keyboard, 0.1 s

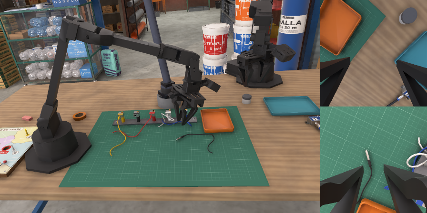R 34 422 679, -20 97 -11, -40 2 92, 28. L 287 343 763, -4 100 2, 86 3 51, 66. Camera 484, -4 47 88, 100 9 0

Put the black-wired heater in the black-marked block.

R> d4 f5 s1 q3
